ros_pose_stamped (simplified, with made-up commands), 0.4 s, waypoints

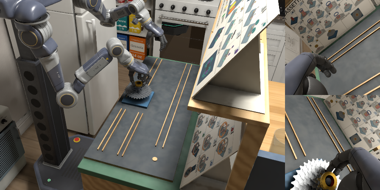R 437 6 110, -1 0 -100, 84 55 -1, 33, tips 12 22 124, 24 69 125, 6 71 125, -10 42 56, -22 42 51. L 435 291 155, 0 0 -100, -100 0 0, 53, tips 15 -13 125, 23 -81 126, 6 -81 125, -10 -40 66, -21 -39 59. Base. Camera 780 -1077 899, -23 76 -61, 95 30 3
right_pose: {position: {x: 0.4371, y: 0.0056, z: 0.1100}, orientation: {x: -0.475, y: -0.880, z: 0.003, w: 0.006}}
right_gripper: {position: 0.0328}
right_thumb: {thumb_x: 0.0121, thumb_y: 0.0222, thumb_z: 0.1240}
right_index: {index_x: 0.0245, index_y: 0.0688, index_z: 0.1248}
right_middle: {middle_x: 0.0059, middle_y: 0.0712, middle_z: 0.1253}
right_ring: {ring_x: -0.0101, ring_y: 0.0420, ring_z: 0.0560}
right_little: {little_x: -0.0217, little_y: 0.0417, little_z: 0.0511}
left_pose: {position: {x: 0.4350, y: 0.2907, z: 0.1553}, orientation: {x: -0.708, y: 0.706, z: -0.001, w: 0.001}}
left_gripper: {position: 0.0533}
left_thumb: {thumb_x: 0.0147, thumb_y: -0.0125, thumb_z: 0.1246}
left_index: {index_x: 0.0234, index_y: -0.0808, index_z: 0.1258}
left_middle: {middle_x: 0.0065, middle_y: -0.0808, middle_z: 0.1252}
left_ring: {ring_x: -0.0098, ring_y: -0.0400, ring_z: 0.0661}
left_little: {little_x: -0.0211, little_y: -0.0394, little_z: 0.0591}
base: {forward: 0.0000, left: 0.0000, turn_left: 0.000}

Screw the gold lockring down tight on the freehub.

right_pose: {position: {x: 0.4363, y: 0.0073, z: 0.1095}, orientation: {x: -0.786, y: -0.618, z: 0.003, w: 0.002}}
right_gripper: {position: 0.0185}
right_thumb: {thumb_x: 0.0201, thumb_y: 0.0421, thumb_z: 0.1190}
right_index: {index_x: 0.0231, index_y: 0.0608, index_z: 0.1228}
right_middle: {middle_x: 0.0064, middle_y: 0.0610, middle_z: 0.1219}
right_ring: {ring_x: -0.0105, ring_y: 0.0424, ring_z: 0.0559}
right_little: {little_x: -0.0213, little_y: 0.0416, little_z: 0.0510}
left_pose: {position: {x: 0.4350, y: 0.2908, z: 0.1553}, orientation: {x: -0.708, y: 0.706, z: -0.001, w: 0.001}}
left_gripper: {position: 0.0536}
left_thumb: {thumb_x: 0.0146, thumb_y: -0.0126, thumb_z: 0.1246}
left_index: {index_x: 0.0244, index_y: -0.0807, index_z: 0.1258}
left_middle: {middle_x: 0.0064, middle_y: -0.0800, middle_z: 0.1251}
left_ring: {ring_x: -0.0099, ring_y: -0.0409, ring_z: 0.0655}
left_little: {little_x: -0.0217, little_y: -0.0393, little_z: 0.0581}
base: {forward: -0.0008, left: 0.0000, turn_left: 0.000}
